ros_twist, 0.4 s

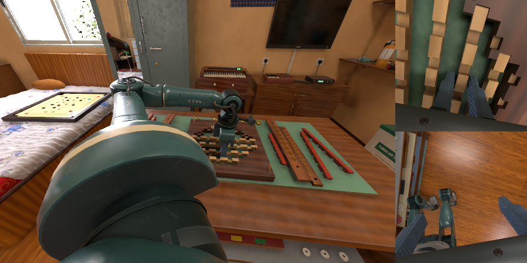R 350 -329 1141, 0 0 -100, 0 -100 0, 110. L 333 435 836, -1 0 -100, -50 -86 0, 21. Base. Head 66 35. Camera 65 80 1230, 34 75 -57, 91 -41 0

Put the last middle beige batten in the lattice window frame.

right_twist: {linear: {x: 0.000, y: 0.000, z: 0.000}, angular: {x: 0.00, y: 0.00, z: 0.00}}
right_gripper: {position: 0.110}
left_twist: {linear: {x: -0.003, y: 0.003, z: 0.079}, angular: {x: 0.01, y: 0.02, z: 0.01}}
left_gripper: {position: 0.028}
cmd_vel: {linear: {x: 0.000, y: 0.000}, angular: {z: 0.000}}
head: {pan: 0.00, tilt: 0.00}
